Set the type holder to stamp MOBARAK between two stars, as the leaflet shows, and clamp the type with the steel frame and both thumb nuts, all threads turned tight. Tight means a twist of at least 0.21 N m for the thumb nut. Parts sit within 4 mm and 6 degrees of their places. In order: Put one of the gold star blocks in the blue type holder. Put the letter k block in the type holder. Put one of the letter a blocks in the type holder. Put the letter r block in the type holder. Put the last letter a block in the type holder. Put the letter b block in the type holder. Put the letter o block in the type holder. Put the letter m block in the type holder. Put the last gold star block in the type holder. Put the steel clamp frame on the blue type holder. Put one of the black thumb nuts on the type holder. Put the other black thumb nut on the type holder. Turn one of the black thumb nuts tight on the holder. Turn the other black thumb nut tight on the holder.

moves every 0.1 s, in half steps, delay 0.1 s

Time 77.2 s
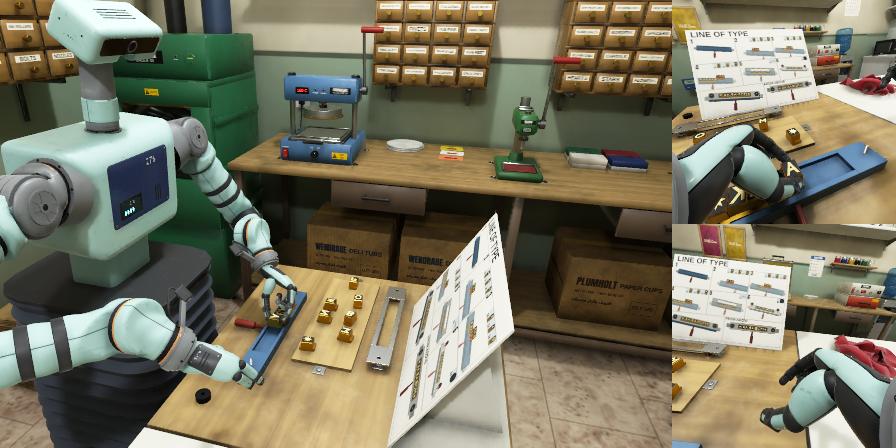C524 R466631401534579552584500446023t513515605i513564605m505537562e367590355 L470646463485576437403501523009t513476604i513445605m506463553e436633565

L498506505
L500504504
L500500504
L498498505
L498500505
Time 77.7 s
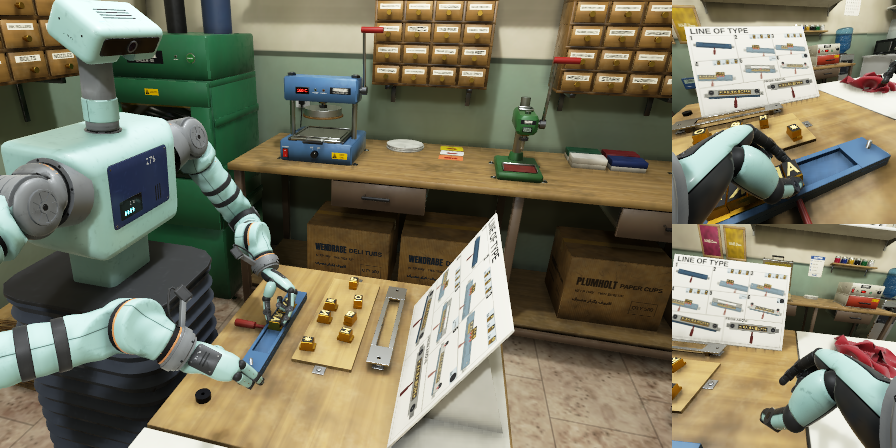C524 R466631401534579552584500446023t513515605i513564605m505537562e367590355 L470648463485576437403501523009t513476604i513445605m506463553e435633566

L499500503
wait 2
Lt501492498i500508498
Lt499500500i500501500
L499496503t500501500i500499500
Lt500501500i501498500
L498494501t500502500i500498500
L498490501t500502500i500497500e507496501
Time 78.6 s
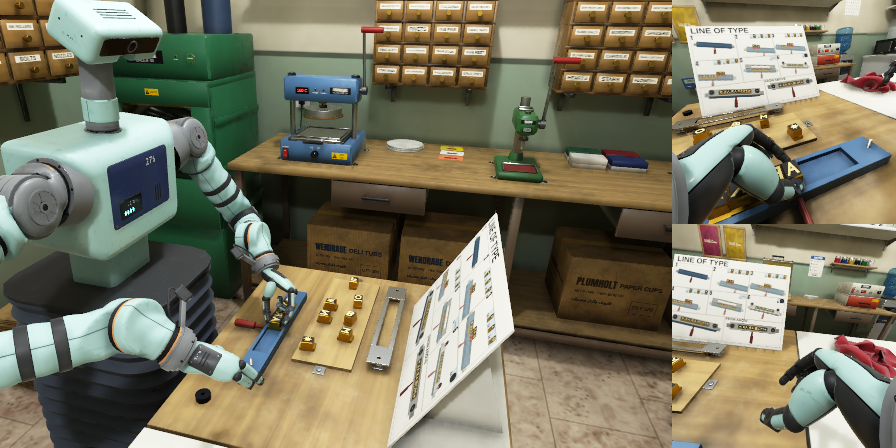C524 R466631401534579552584500446023t513515605i513564605m505537562e367590355 L470648463485576437403500523013t513478604i513443605m506463553e435633567

L498478501t500506500i500494500m500501503e511494499
L501468502502502499500m500500505e517492498
L511462503505512497500m500500505e544476501
L523462504510528497500i499499500m499500505
L538474502517546493500t500501500m499500504
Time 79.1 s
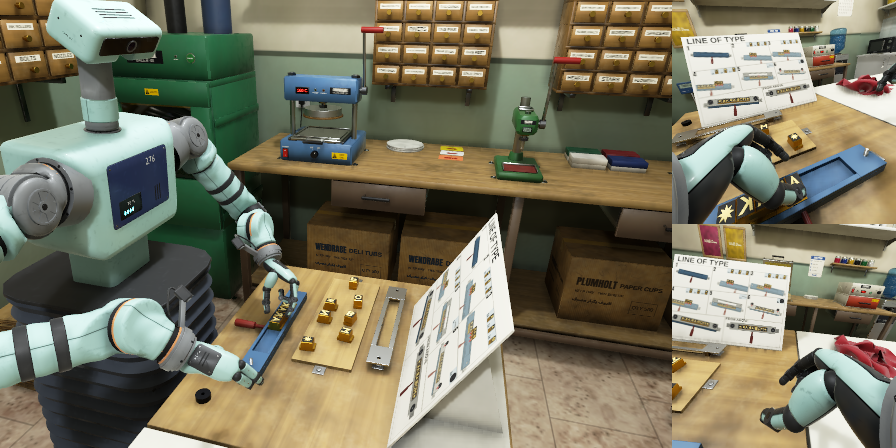C524 R466631401534579552584500446023t513515605i513564605m505537562e367590355 L472641463482579441405501530021t512484604i513437605m506463558e441630566

L550486505522560490500
L558492507522568486500
L560492506520572482500m500500501e577410487
L560492506519572481500e560430472
L557492505515570478500e546448459
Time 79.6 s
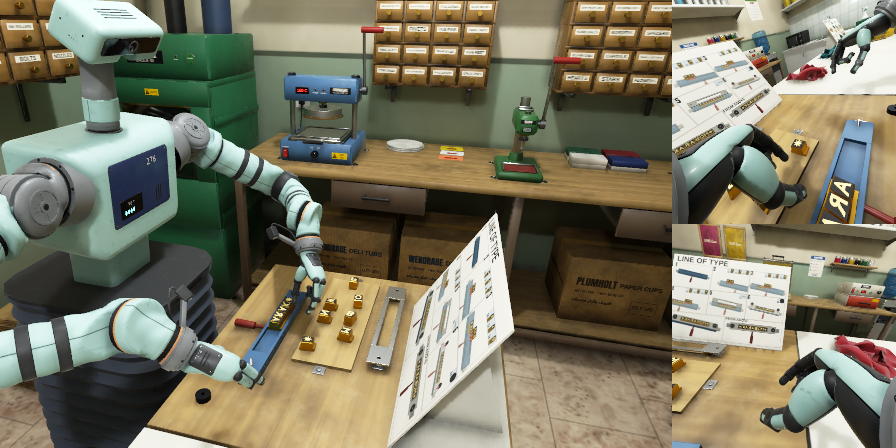C524 R466631401534579552584500445023t513515605i513564605m505537562e367590355 L486639465467591474438501579022t512484604i513436605m505464562e465607567

L556494506512570475500e535464451
L554494507508572473500e528476446
L554494507505572472500
L552496508503570471500
L548496508499566473500
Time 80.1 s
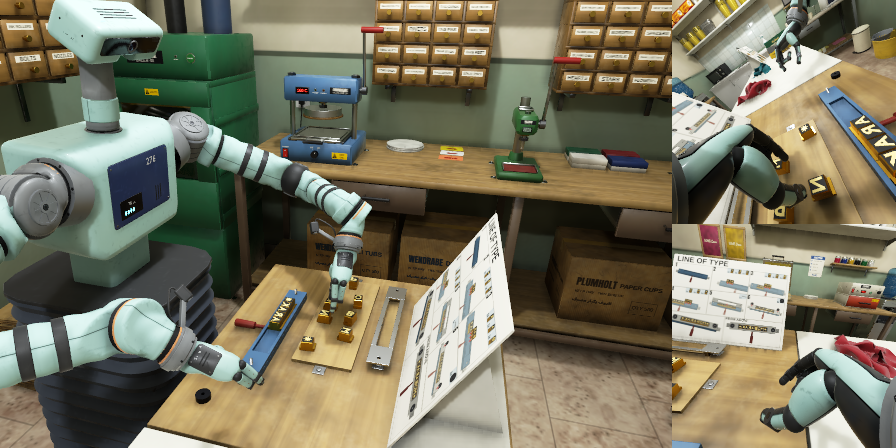C524 R466631401534579552584500445023t513515605i513564605m505537562e367590355 L502639467482598500501500600022t512484604i513436605m505464562e475598555

L543496508496560475500
L533496507495546482500
L521498505496530489500
L509498504498516492500
hold
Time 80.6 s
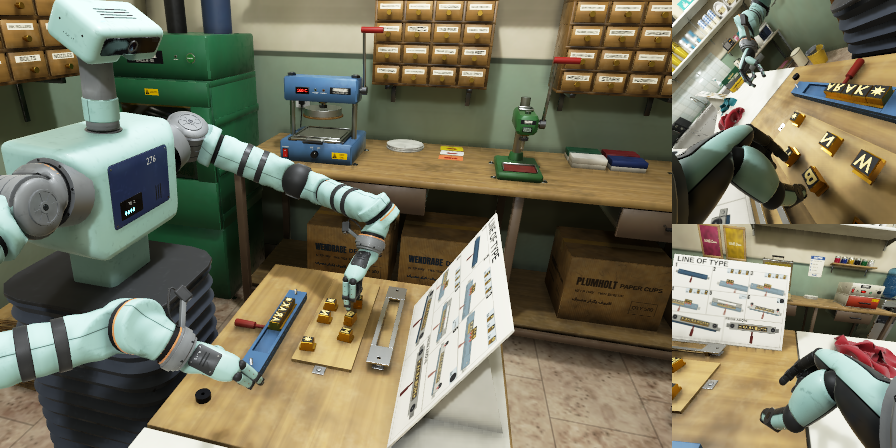C524 R466631401534579552584500446023t513515605i513564605m505537562e367590355 L512639469499600500543500590022t512484604i513436605m505464562e477595543

hold
hold
L493512504
L489526506
L490530507500498500500
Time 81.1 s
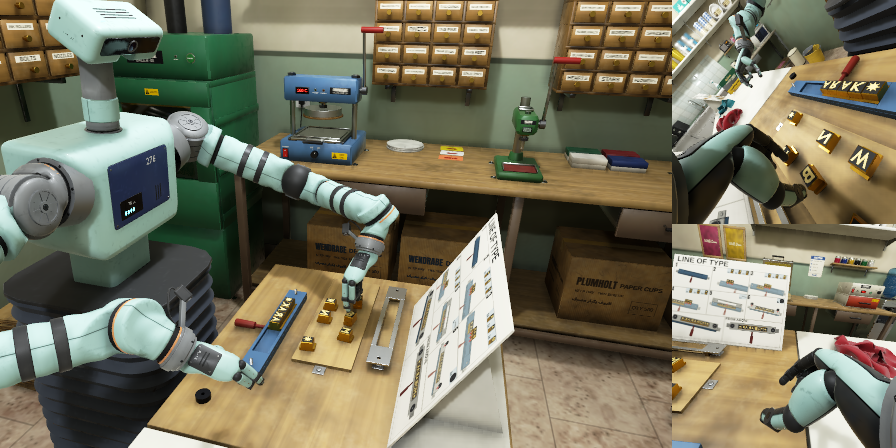C524 R466631401534579552584500446023t513515605i513564605m505537562e367590355 L512641469500600500544500590022t512484604i513436605m505464562e477595543

L494528506
L497526504
L496522502
L496510502
hold
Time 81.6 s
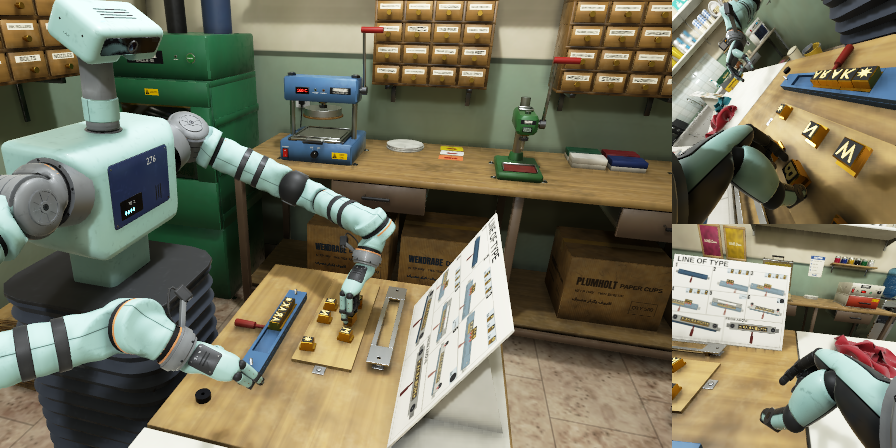C524 R466631401534579552584500446023t513515605i513564605m505537562e367590355 L511648469500600500543500590022t512484604i513436605m505464562e475600543

L499498503
hold
Lt500498500i500503500
Lt500496500i500505500
Lt500496500i500505500
Lt500496500i500506500
Lt500496500i500506500
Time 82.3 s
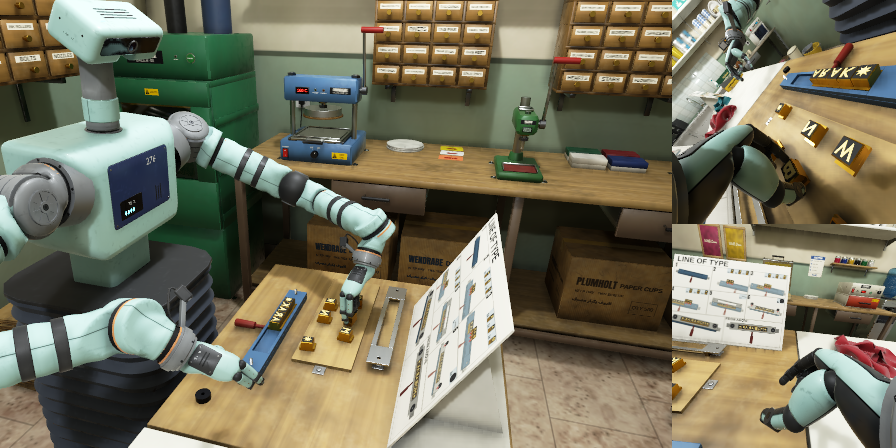C524 R466631401534579552584500446023t513515605i513564605m505537562e367590355 L511649470500600500543500590017t513481604i513440605m505464562e475600543

Li500506500
Lt500496500i500506500
Lt500498500i500504499
Lt501491498i502510497m500500498
Lt502485495i503515494m500500497
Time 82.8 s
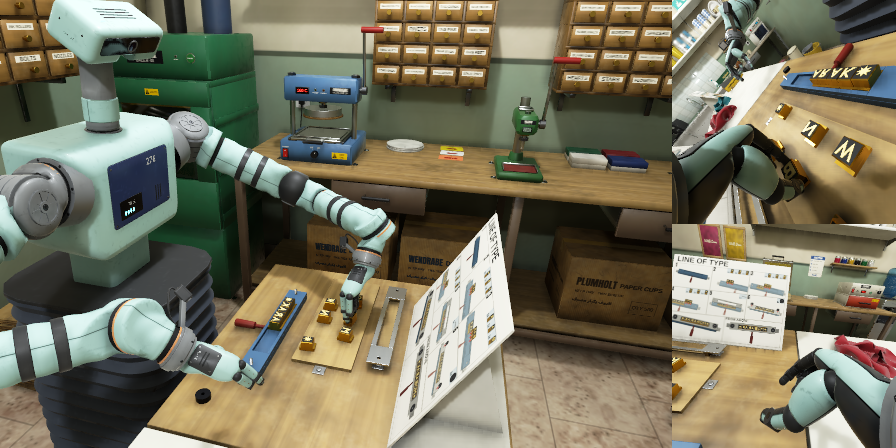C524 R466631401534579552584500446023t513515605i513564605m505537562e367590355 L511648469500600500543500590012t513479605i513446606m505464562e475600543

L499494503t502484495i503515494
L498482501t501483495i502516494m500500497
L496468502
L491456500500494500500m500500497
L483452498500484500500t502483495
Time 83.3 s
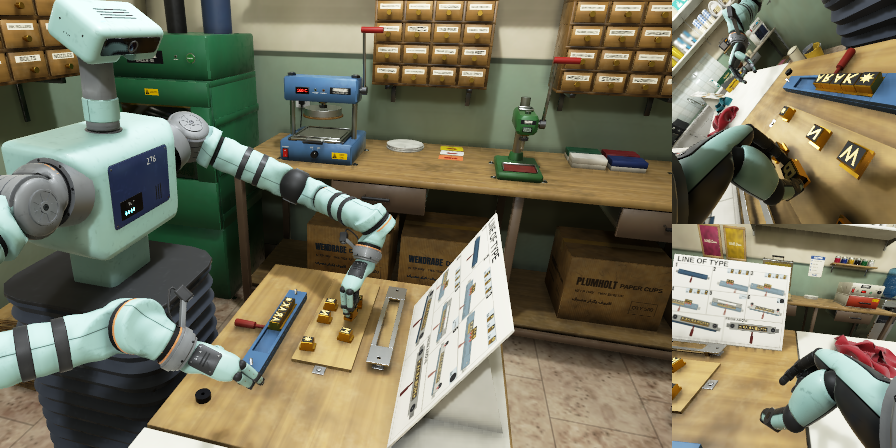C524 R466631401534579552584500446023t513515605i513564605m505537562e367590355 L511644469500600500543499590010t512478604i513447605m505463558e475598544

L469466494500464500500
L453482489500444500500m500500498
L442492486498432501500
L437496484498428501500
L435496485498426501500m500499498e486518521
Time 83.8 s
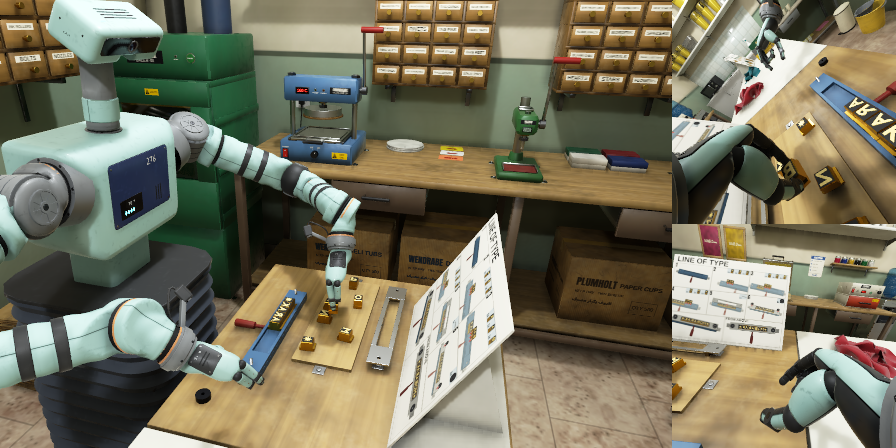C524 R466631401534579552584500446023t513515605i513564605m505537562e366590355 L500639466501600501497499600010t513478604i513447605m505463555e474598555

L436496483498424501500e486528499
L436498483498424501500e486534478
L436498483500424500500
L436498483500422500500
L438496482500424500500
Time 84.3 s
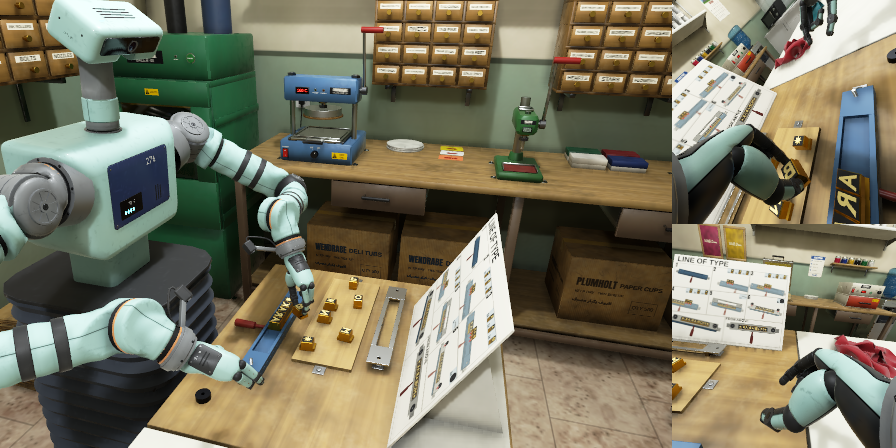C524 R466631401534579552584500446023t513515605i513564605m505537562e367590355 L482639461500600500433499574011t513478604i513447605m505462553e470605554

L443496483500430500500
L449498487502438499500
L466506491501456497500
L479512495502476499500
L488508500502490499500
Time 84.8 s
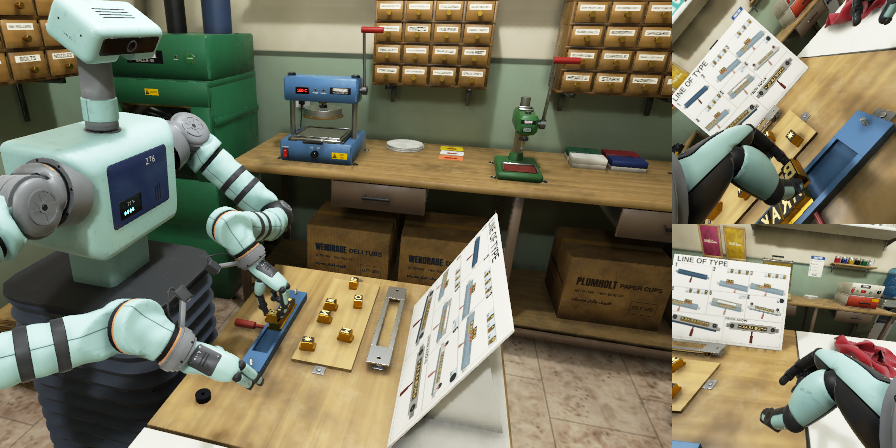C524 R466631401534579552584500446023t513515605i513564605m505537562e367590355 L470640457500600499404501528011t513478604i513447605m505462553e462617535

L495502503502496499500
hold
hold
L501498502499502503500
L501502502
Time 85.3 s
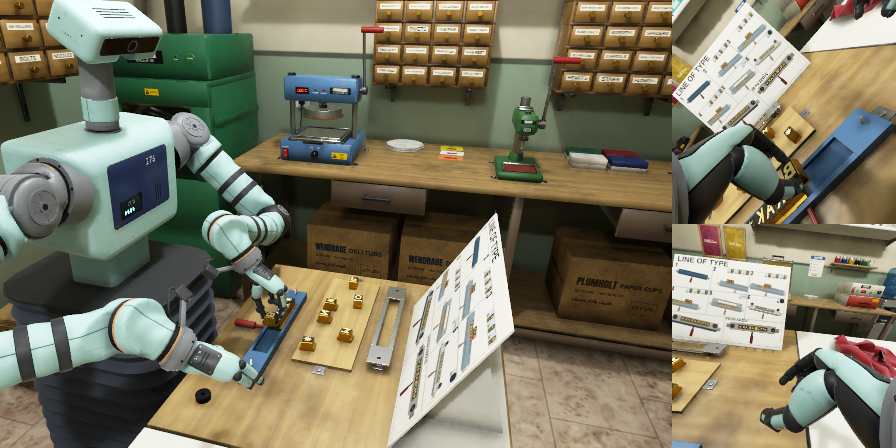C524 R466631401534579552584500446023t513515605i513564605m505537562e367590355 L469641457500600500403500525011t513478604i513447605m505462553e460619533

L501508502
L499514503
L499514503
L499514503
L497512504
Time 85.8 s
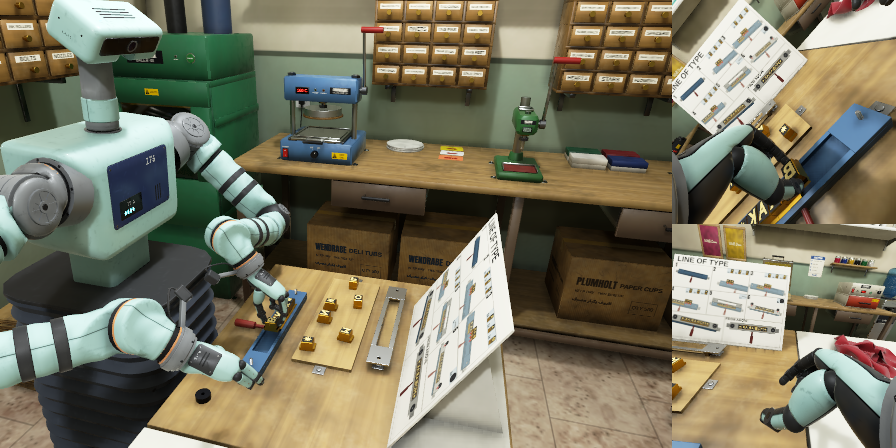C524 R466631401534579552584500446023t513515605i513564605m505537562e367590355 L469645457499600500403499526011t513478604i513447605m505462553e461619535

L497508504
L499506503
L500504504
L498502505
L498500505
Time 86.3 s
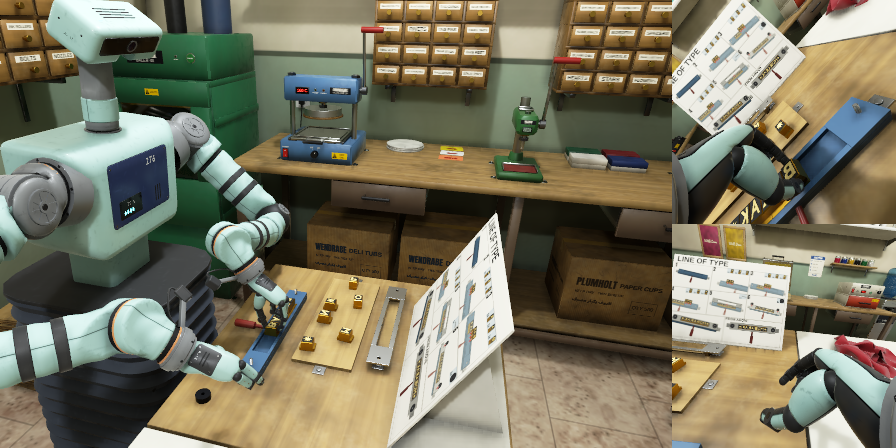C524 R466631401534579552584500446023t513515605i513564605m505537562e367590355 L469647457499600500403499526011t513478604i513447605m505462553e460619536

hold
L499498503
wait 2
Lt500491498i501508498
Lt500501500i500501500
Li500499500
L499496503t500501500i500499500
L497494504t500502500i500498500
L497490504t500502500i500497500
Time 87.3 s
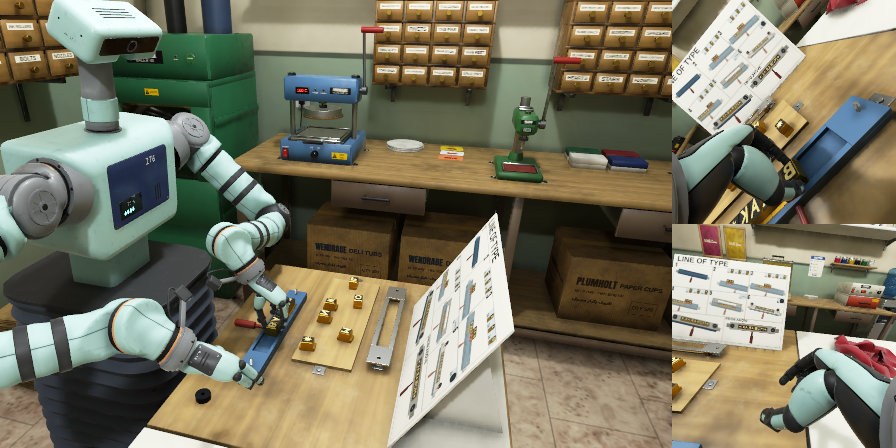C524 R466631401534579552584500446023t513515605i513564605m505537562e367590355 L469648458499600500403499526014t513480604i513445605m505462553e460620536

L499480503t500506500i500492500m500501503
L501470502t500504500m500501506
L508462507498508501500m500501506
L519460515498518501500m500500505
L543474529496536502500m500500504
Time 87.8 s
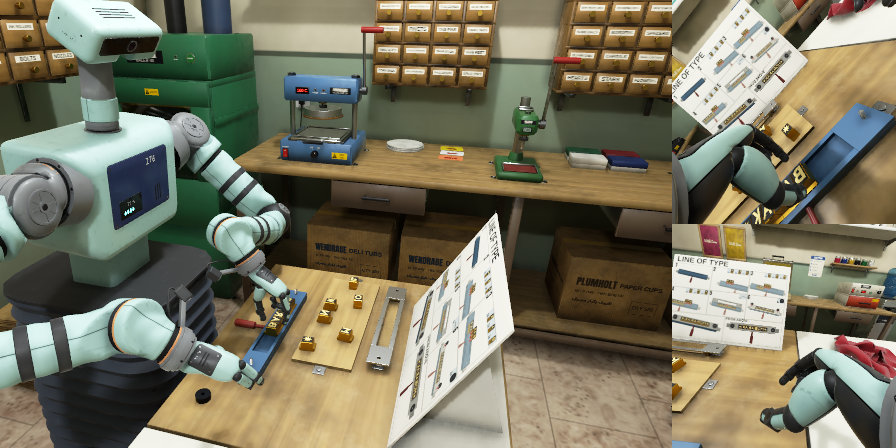C524 R466631401534579552584500446023t513515605i513564605m505537562e367590355 L470642458499600499404499528022t513485604i513437605m505464558e461619536

L566490542496554505500
L580496550494566506500
L586496553491572505500
L588496552492574507500
L590496551492574507500
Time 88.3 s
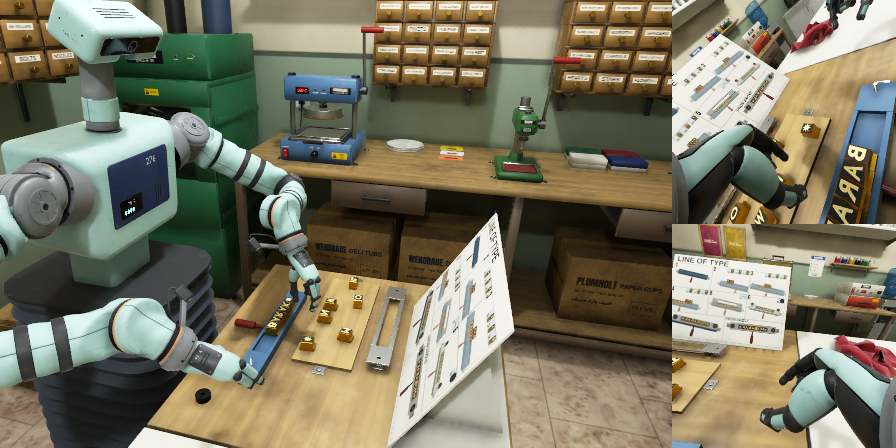C524 R466631401534579552584500446023t513515605i513564605m505537562e367590355 L488639468494600497430498572022t513485604i513436605m505464562e469605560

L591496551493572508500
L591496551495570507500
L582496546495564507500
L569496540497558506500
L549496528497544504500
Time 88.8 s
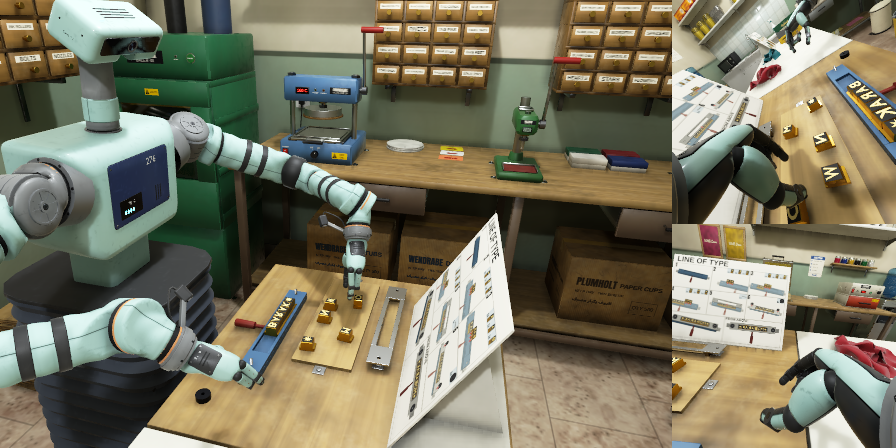C524 R466631401534579552584500445023t513515605i513564605m505537562e367590355 L512639482485599500490499599022t513485604i513436605m505464562e474595563

L530496518499528503500
L513498511500514500500
hold
L496496502502500499500
hold
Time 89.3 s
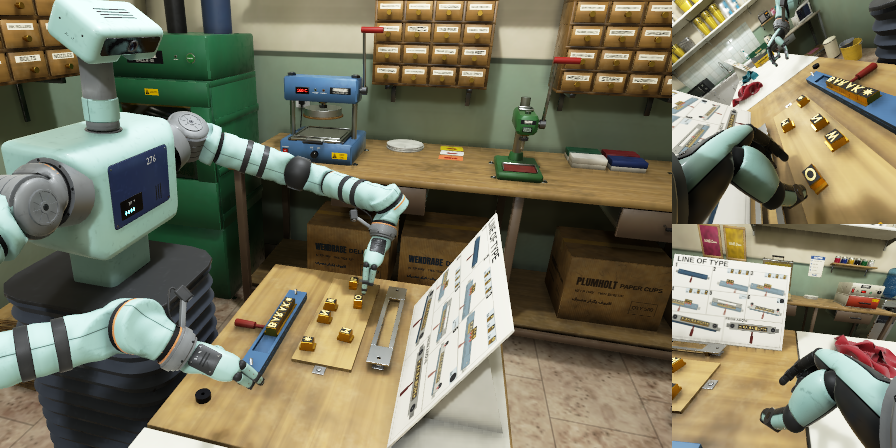C524 R466631401534579552584500446023t513515605i513564605m505537562e367590355 L520639486483599502514500599022t513485604i513436605m505464562e477593554

L498498501
L498500501
L490510503
L481522503
L484528504
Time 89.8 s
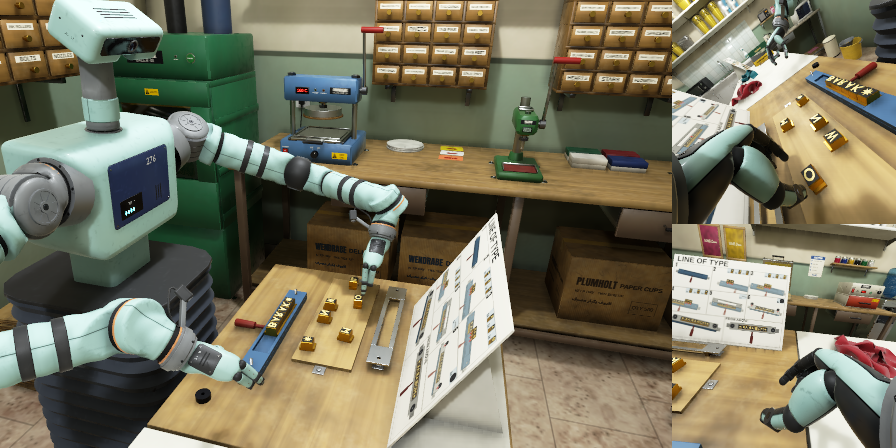C524 R466631401534579552584500446023t513515605i513564605m505537562e367590355 L519640486483599503514500599022t513485604i513436605m505464562e476593554

L489528504
L492526502
L496522500
L498512501
hold
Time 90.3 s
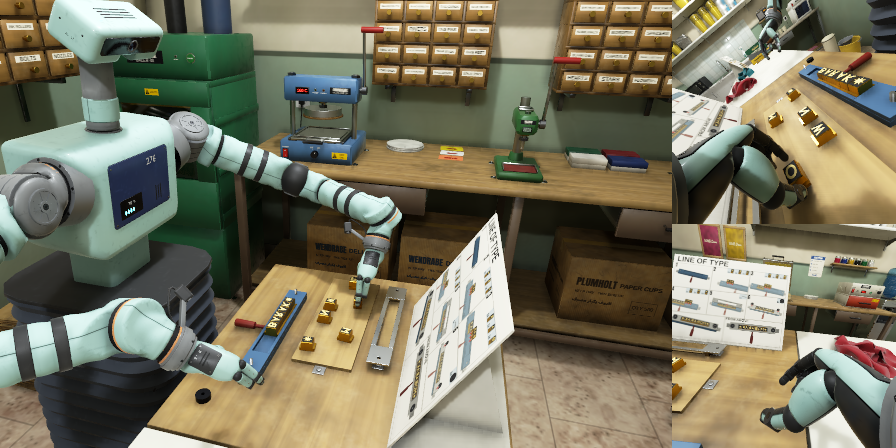C524 R466631401534579552584500446023t513515605i513564605m505537562e367590355 L516648486483599503514500599022t513485604i513436605m505464562e474598554

hold
Lt500497500i500503500
Lt500495500i500505500
Li500505500
Lt500496500i500505500
Lt500496500i500505500
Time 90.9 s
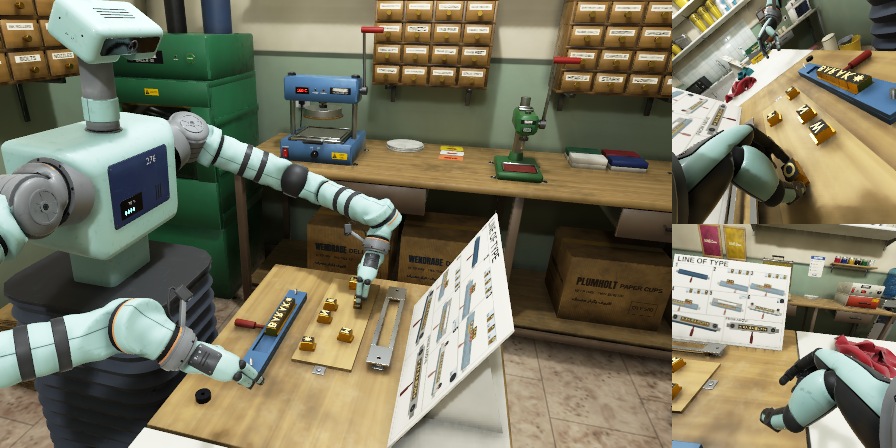C524 R466631401534579552584500446023t513515605i513564605m505537562e367590355 L516649486483599503514500599016t513481604i513441605m505464562e474598554

Li500505500
Lt500499500i500506500
Li500502500
Lt500493499i501507498m500500499
Lt501486497i502512496m500500497
L499496503t502483495i503515494
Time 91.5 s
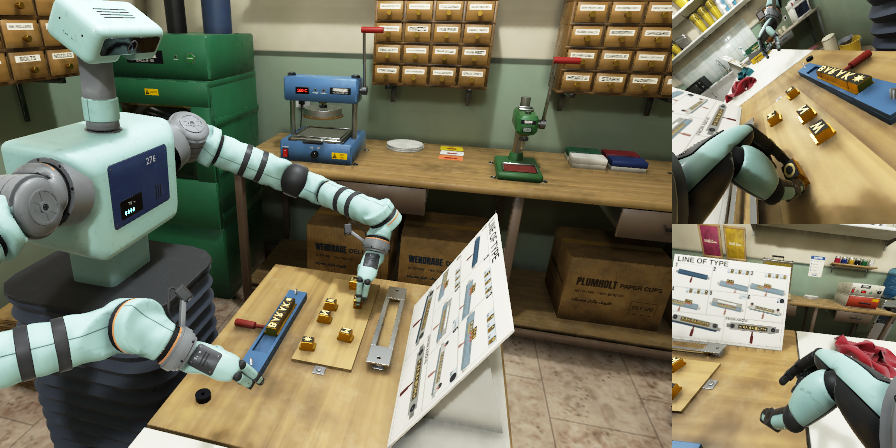C524 R466631401534579552584500446023t513515605i513564605m505537562e367590355 L516649486483599503514500599011t513478605i513446606m505464562e474598554

L499482503i502515495m500500497
L496466502t501483495i502516495m500500497
L492454498499496498500
L484452491500488500500m500500497
L462466475500468500500
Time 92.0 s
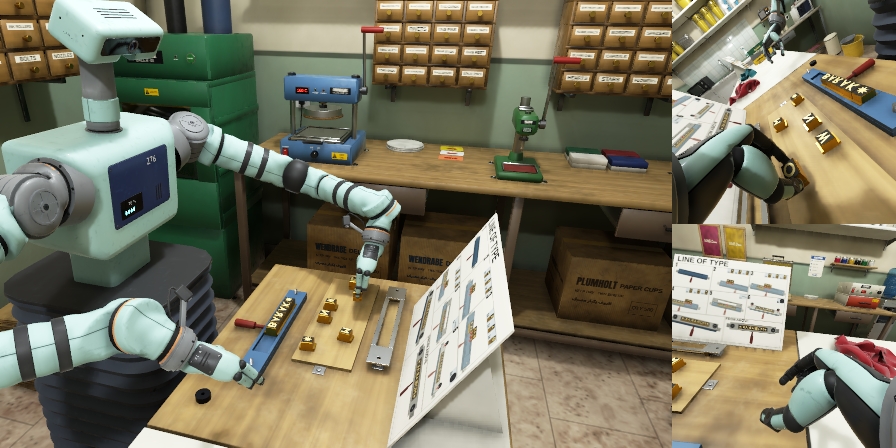C524 R466631401534579552584500446023t513515605i513564605m505537562e367590355 L516642486484599502511499599010t512477604i513446606m505463557e475596557

L438482461500448500500
L419492451500434500500t502483495m500500498
L407496442498424501500e484514525
L402498437496422502500e486530496
L404498436496422502500m500499499e491544466
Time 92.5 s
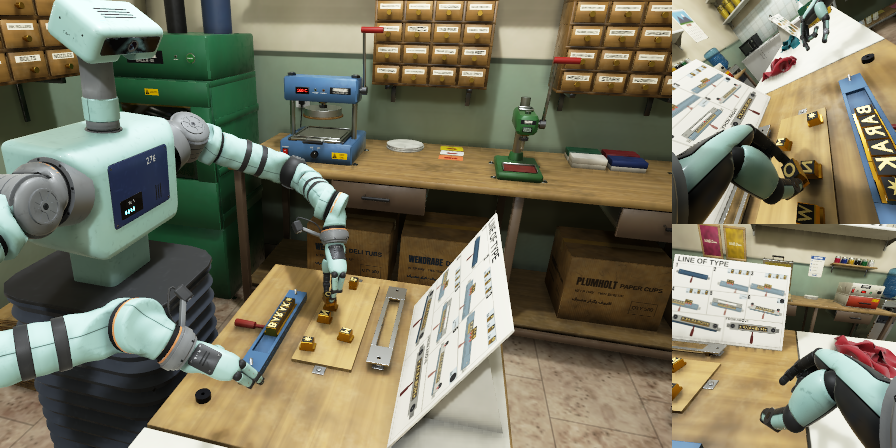C524 R466631401534579552584500446023t513515605i513564605m505537562e366590355 L496639473485599494456498590010t512477604i513446606m505463554e472596567

L404498436497422499500
L407496439497422499500
L418494445497428499500
L431496453499440498500
L452504469502460499500
